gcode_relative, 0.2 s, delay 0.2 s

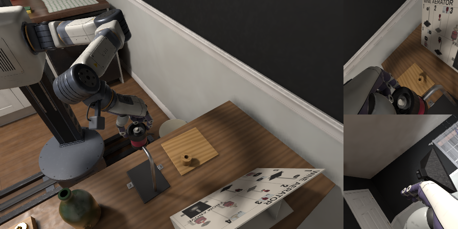R 469 90 611, 35 94 5, 84 -33 43, 96, tips 15 -12 123, 21 106 124, 4 106 125, -13 107 122, -28 104 102. L 591 475 312, 0 0 -100, 10 -99 0, 34, tips 15 -13 124, 15 -80 125, 6 -44 70, -10 -40 63, -21 -40 56. Camera 962 463 780, -64 21 -74, 29 96 2

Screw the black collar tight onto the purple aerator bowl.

T2 G91 G1 X-0.1 Y0.2 Z-0.8 A0.1 B-0.2 C-21.5 S18.7
T2 M100 (middle) 0.0 -0.1 -1.9
T2 M100 (little) -0.3 0.0 -0.9
